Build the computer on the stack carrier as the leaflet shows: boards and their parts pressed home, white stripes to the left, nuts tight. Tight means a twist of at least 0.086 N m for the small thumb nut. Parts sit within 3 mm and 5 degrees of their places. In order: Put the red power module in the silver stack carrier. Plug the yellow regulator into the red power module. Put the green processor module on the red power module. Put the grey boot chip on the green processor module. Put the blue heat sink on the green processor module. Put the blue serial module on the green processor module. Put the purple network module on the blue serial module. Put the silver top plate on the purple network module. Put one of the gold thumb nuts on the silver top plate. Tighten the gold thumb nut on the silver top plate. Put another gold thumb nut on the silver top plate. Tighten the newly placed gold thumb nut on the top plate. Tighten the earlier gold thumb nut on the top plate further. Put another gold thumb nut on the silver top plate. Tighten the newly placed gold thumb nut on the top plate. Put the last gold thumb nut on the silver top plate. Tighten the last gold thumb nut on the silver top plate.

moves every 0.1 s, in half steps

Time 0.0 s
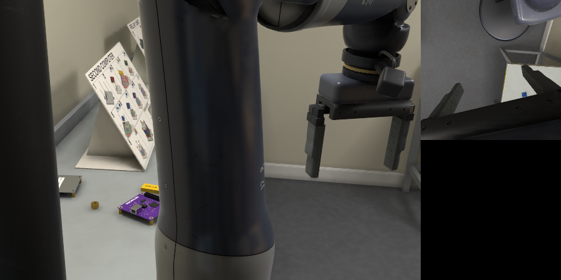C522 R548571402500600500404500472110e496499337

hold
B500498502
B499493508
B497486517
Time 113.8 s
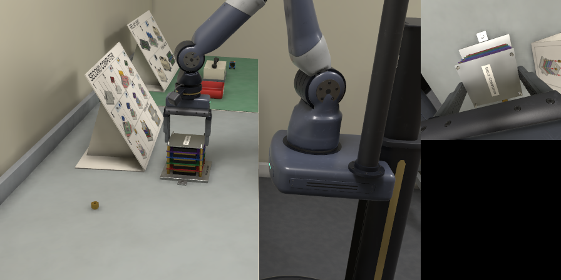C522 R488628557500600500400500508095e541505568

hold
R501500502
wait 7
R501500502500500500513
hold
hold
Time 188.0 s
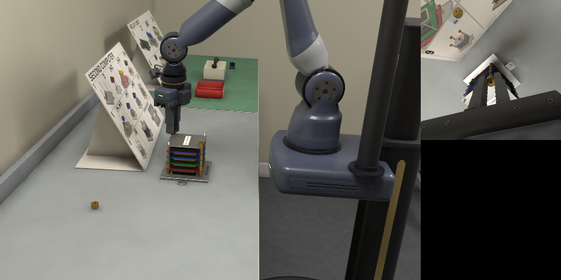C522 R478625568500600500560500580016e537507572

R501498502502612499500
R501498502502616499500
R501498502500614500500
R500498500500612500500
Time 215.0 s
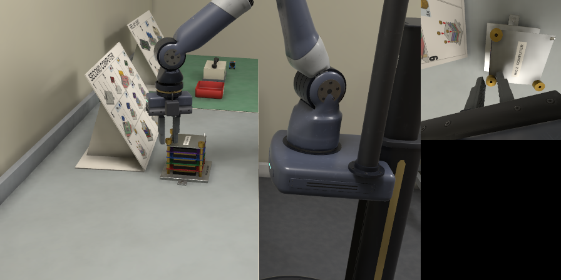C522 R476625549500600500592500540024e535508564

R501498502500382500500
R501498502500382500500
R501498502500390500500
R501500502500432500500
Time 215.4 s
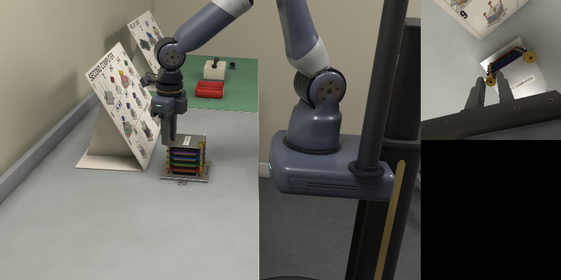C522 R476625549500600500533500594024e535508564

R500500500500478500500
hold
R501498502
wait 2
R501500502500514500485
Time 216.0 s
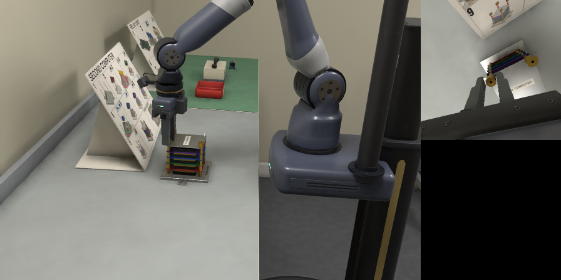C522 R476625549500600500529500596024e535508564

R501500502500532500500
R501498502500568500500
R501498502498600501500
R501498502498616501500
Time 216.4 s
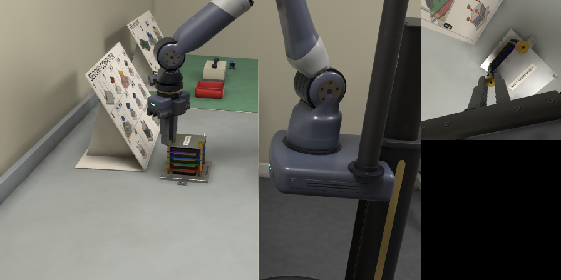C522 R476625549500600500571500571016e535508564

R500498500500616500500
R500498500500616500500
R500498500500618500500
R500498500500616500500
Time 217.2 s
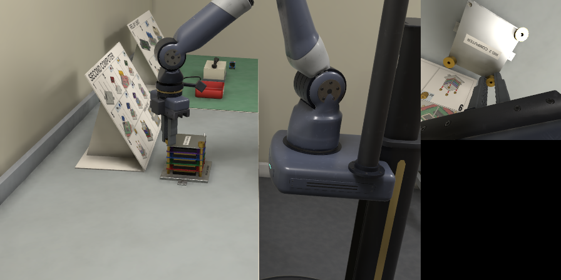C522 R477625549500600500555500416016e535508564

R498498501500620500500
R498498501500618500500
R498498501500618500500
R498498501500620500500
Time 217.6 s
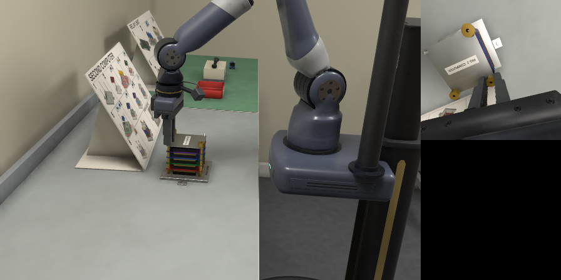C522 R477625549500600500469500405016e535508564

R497498503501620502500
R497498503501616502500
R498498504501618502500
R498498504501616502500
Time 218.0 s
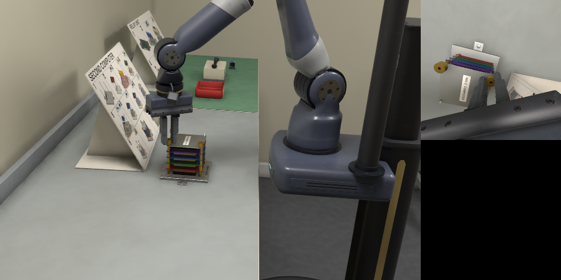C522 R477625549500600500406500465016e535508564

R500498503500618500500
R500498503500618500500
R500498503500618500500
R500498503500616500500
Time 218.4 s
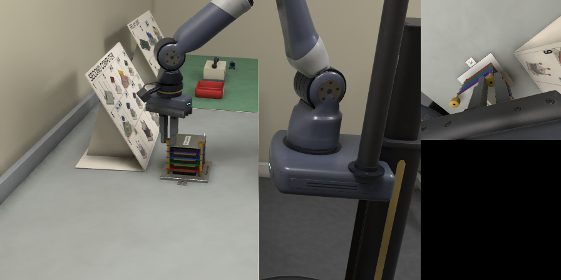C522 R476625549500600500409500542016e535508564

R500498503500608500500
R501498504500568500500
R501498502500524500500
hold
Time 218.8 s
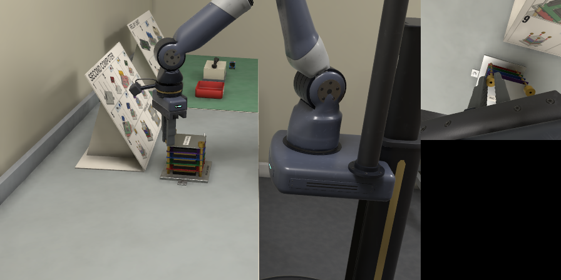C522 R476625549500600500452500588016e535508564

hold
R501498502500486500510
R503498503500466500508
R503498503500432500500
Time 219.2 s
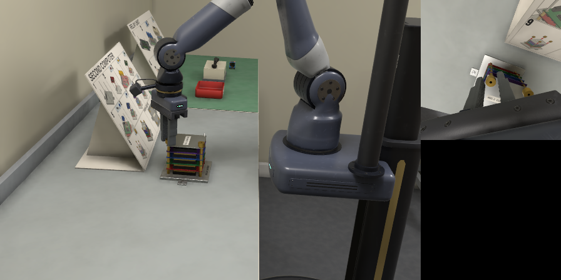C522 R476625549500600500442500582026e535508564

R501498502500400500500
R500498500500384500500
R501500502500382500500
R501500502500382500500
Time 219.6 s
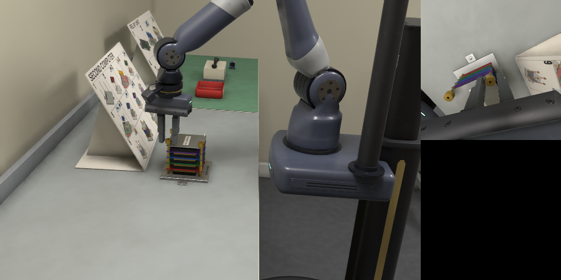C522 R476625549500600500401500513024e535508564

R501498502500384500500
R501498502500382500500
R501498502500384500500
R501500502500382500500
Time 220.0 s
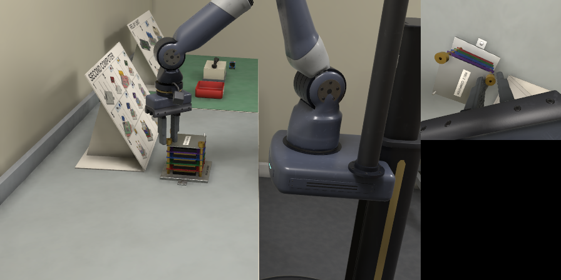C522 R476625549500600500427500431024e535508564

R501500502500382500500
R501500502500380500500
R501498502500382500500
R501498502500382500500
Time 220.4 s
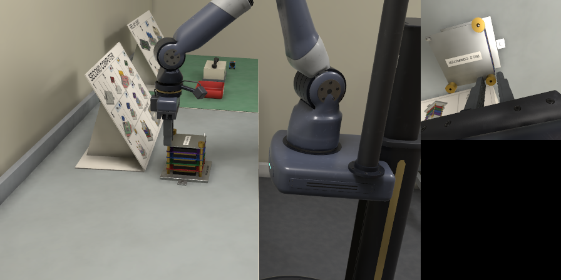C522 R476625549500600500509500400024e535508564

R501498502500382500500
R501500502500382500500
R501500502500382500500
R503498500500382500500
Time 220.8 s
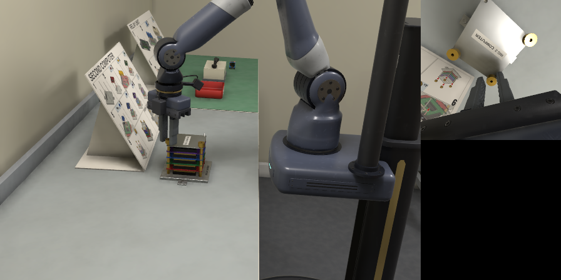C522 R476625549500600500583500444024e535508564

R503498500500380500500
R501500502500382500500
R501500502500382500500
R501498502500384500500
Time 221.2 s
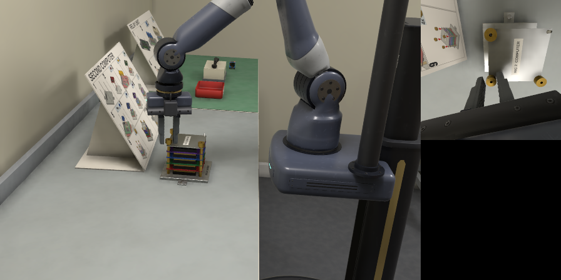C522 R476625549500600500595500530024e535508564

R501498502500382500500
R500498500500382500500
R501500502500390500500
R501500502500432500500
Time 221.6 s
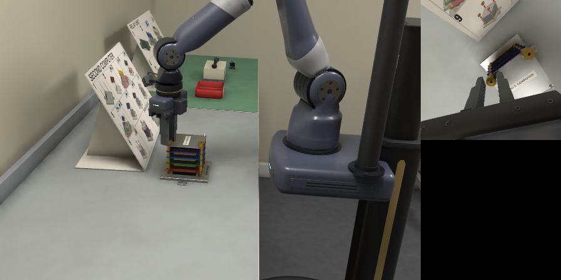C522 R476625549500600500538500593024e535508564

hold
hold
R501498502498500501500
hold
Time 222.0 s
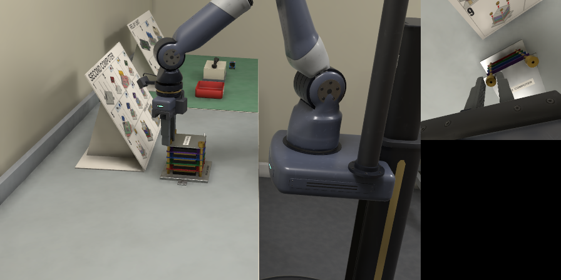C522 R476625549500600500528500596024e535508564

R501498502500500500500
hold
R501500502500502500485
R501500502500514500500
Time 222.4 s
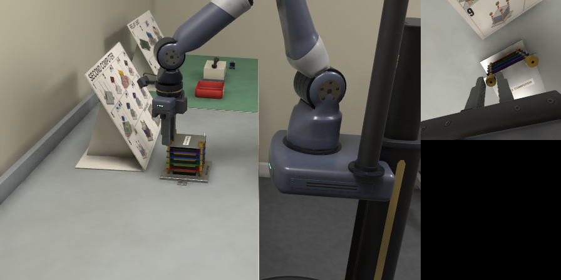C522 R476625549500600500530500595018e535508564

R501500502500532500500
R501498502500564500500
R501498502500592500500
R503498500500604500500
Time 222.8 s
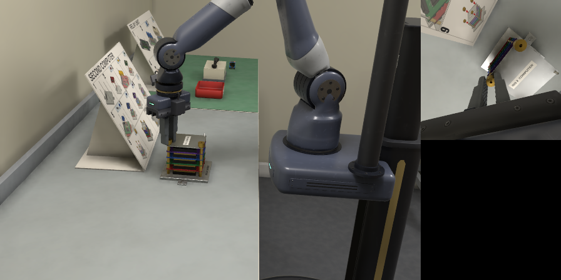C522 R476625549500600500575500566016e535508564

R502498499500610500500
R500498500500610500500
R500498500500608500500
R500498500500610500500
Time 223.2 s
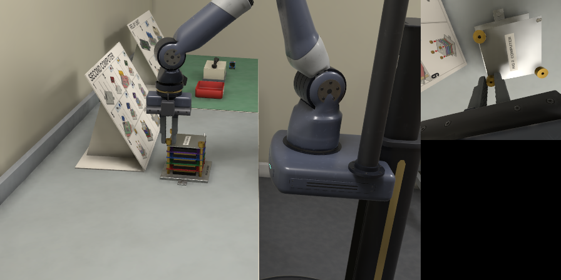C522 R476625549500600500599500489016e535508564

R500498500500608500500
R500498500500608500500
R499498498500608500500
R497498500500608500500
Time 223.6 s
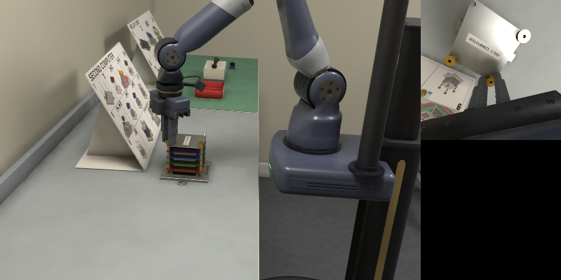C522 R477625549500600500560500420016e535508564

R497498500500608500500
R497498500500610500500
R498498501500610500500
R497498503501608502500
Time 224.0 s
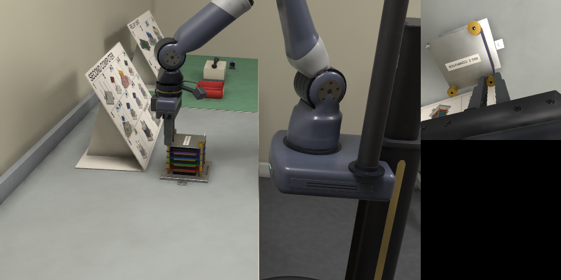C522 R477625549500600500480500402016e535508564

R497498503501608502500
R497498503501608502500
R497498503501610502500
R498498504501606502500
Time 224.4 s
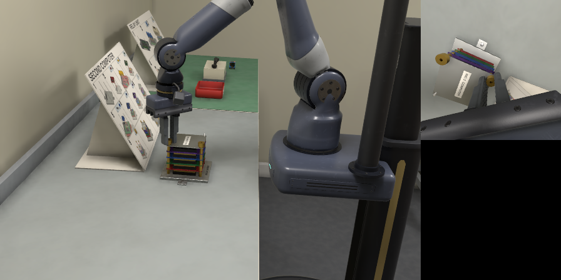C522 R477625549500600500415500448016e535508564

R498498504501608502500
R498498504501610502500
R498498504500610500500
R500498503500608500500
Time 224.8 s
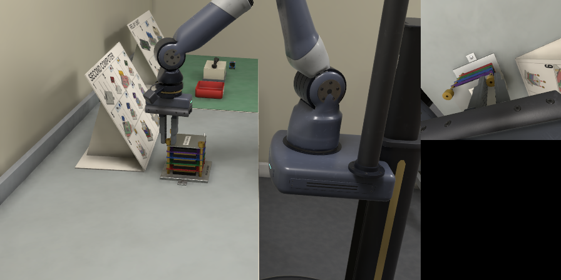C522 R476625549500600500404500529016e535508564

R501498504502608499500
R501498504502608499500
R501498504500602500500
R501498504500562500500
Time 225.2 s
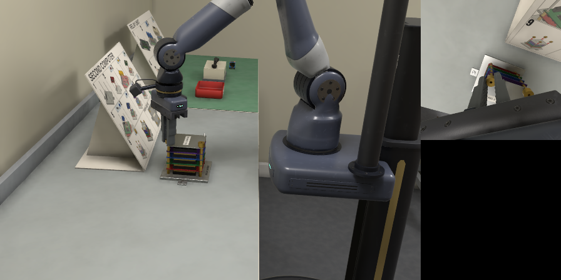C522 R476625549500600500450500587016e535508564

hold
hold
R503498503500500500500
hold
hold
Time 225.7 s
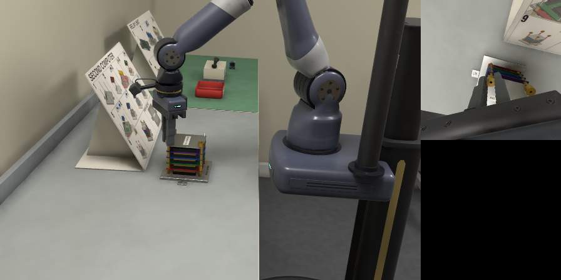C522 R476625549500600500454500589016e535508564

R503498503500484500510
R503498503500466500508
R501498502500432500500
R501498502500398500500
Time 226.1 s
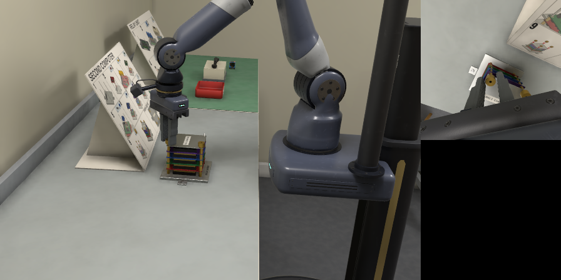C522 R476625549500600500431500573024e535508564

R501498502500384500500
R501498502500382500500
R501500502500382500500
R501500502500384500500
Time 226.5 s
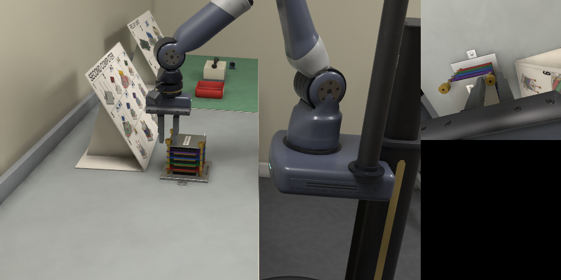C522 R476625549500600500400500493024e535508564

R501500502500380500500
R501498502500382500500
R501498502500382500500
R501498502500382500500
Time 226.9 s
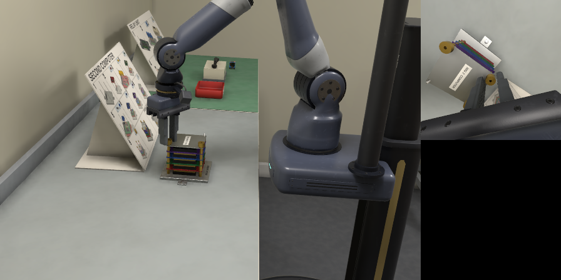C522 R476625549500600500445500417024e535508564

R501500502500384500500
R501500502500382500500
R501498502500382500500
R501498502500384500500
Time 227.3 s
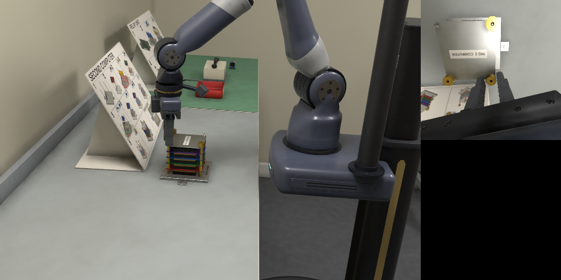C522 R476625549500600500530500405024e535508564

R501500502500384500500
R501500502500382500500
R503498500500382500500
R503498500500384500500
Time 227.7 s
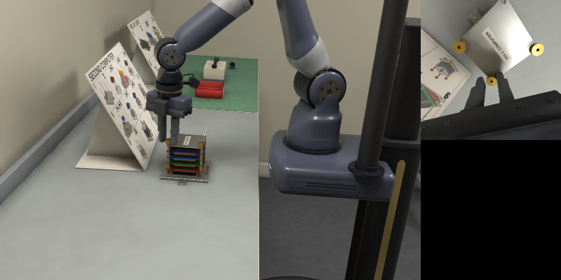C522 R476625549500600500593500463024e535508564

R501500502500382500500
R501500502500382500500
R500498500500380500500
R500498500500380500500
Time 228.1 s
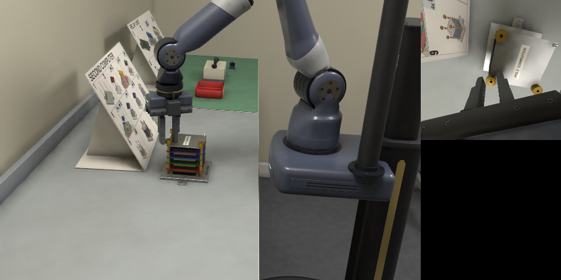C522 R476625549500600500587500549024e535508564

R501500502500380500500
R501500502500392500500
R501498502500434500500
R501498502500476500500
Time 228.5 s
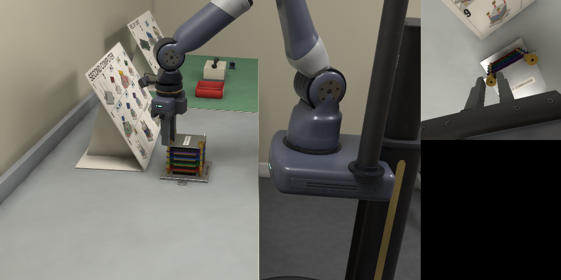C522 R476625549500600500531500595024e535508564

hold
hold
R501498502500514500485
R501498502500534500500
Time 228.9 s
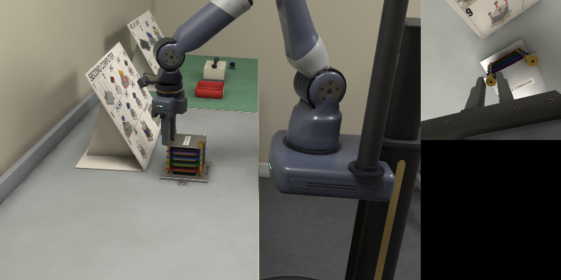C522 R476625549500600500533500594018e535508564

R501498502498566501500
R501500502498596501500
R501500502500610500500
R500498500500612500500
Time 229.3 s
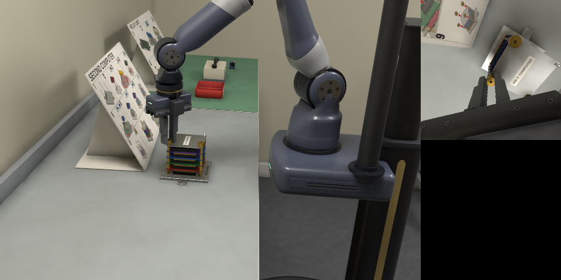C522 R476625549500600500583500556016e535508564

R500498500500614500500
R500498500500612500500
R500498500500610500500
R500498500500610500500
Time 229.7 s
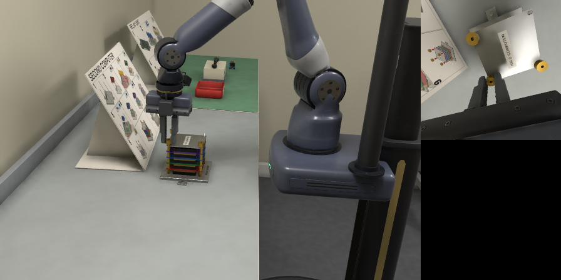C522 R476625549500600500597500475016e535508564

R500498500500614500500
R498498501500612500500
R498498501500612500500
R498498501500612500500
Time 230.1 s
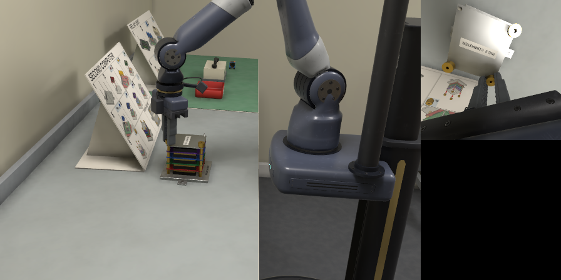C522 R477625549500600500544500410016e535508564

R498498501500612500500
R498498501500612500500
R498498501500614500500
R498498501500610500500
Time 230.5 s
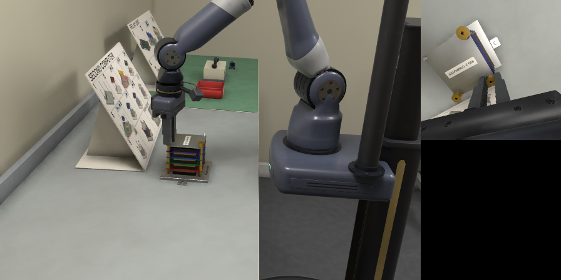C522 R477625549500600500461500408016e535508564

R498498501500610500500
R498498504500612500500
R498498504500612500500
R500498503500612500500
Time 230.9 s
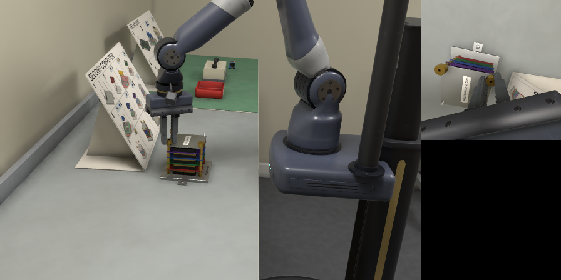C522 R476625549500600500405500469016e535508564

R500498503500612500500
R500498503502614499500
R500498503502610499500
R500498503500602500500
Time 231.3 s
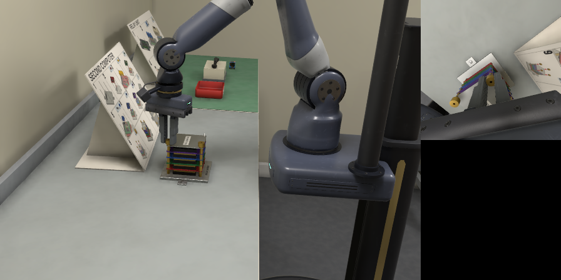C522 R476625549500600500409500542016e535508564

R500498503500566500500
R500498503500522500500
hold
hold
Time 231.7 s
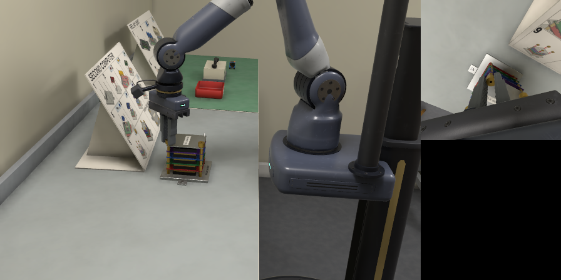C522 R476625549500600500432500574016e535508564

R500498503500486500510
R500498503500468500508
R503498503500440500500
R504498502500416500500
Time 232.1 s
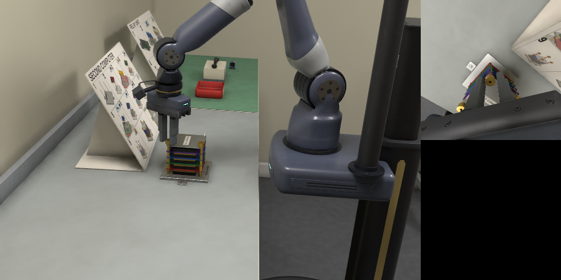C522 R476625549500600500416500554024e535508564

R501498502500408500500
R500500500500406500500
R501500502500406500500
R501500502500404500500
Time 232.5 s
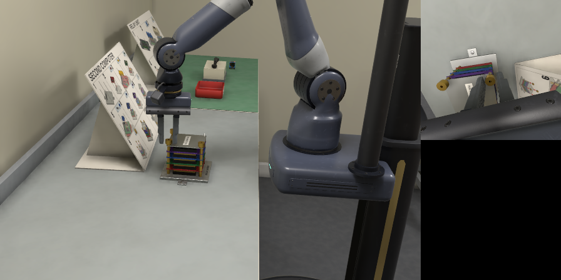C522 R476625549500600500401500486024e535508564

R501498502500406500500
R501498502500412500500
R501498502500444500500
hold
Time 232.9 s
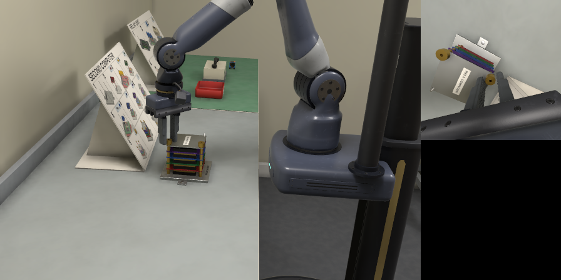C522 R476625549500600501424500435024e535508564

hold
hold
R501500502500500500485
hold
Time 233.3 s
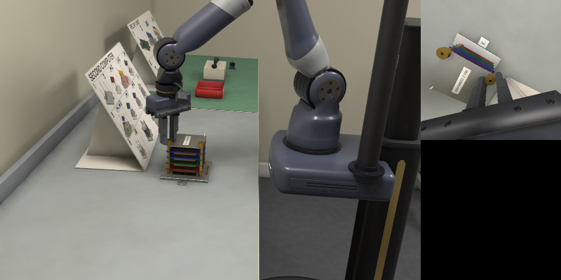C522 R476625549500600501427501432017e535508564

hold
hold
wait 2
R500498500498544501500
R500498500498588501500
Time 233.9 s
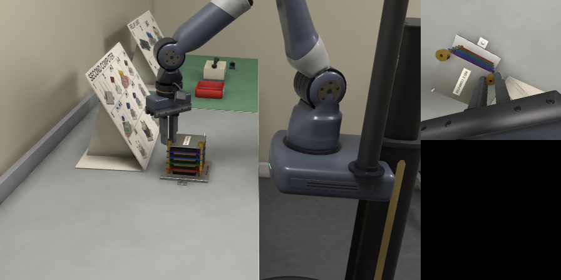C522 R476625549500600501418501443016e535508564

R500498500498602501500
R500498500498598501500
R500498500500574500500
R500498500501550502500
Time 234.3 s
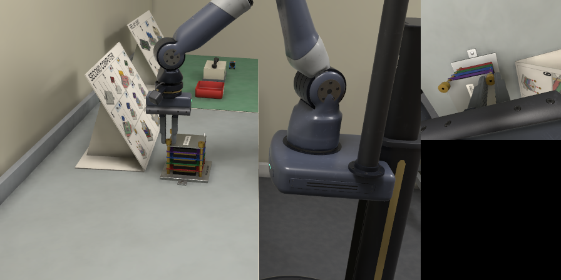C522 R476625549501600500400500507016e535508564

R500498500501538502500
R501500502500500500500
hold
hold
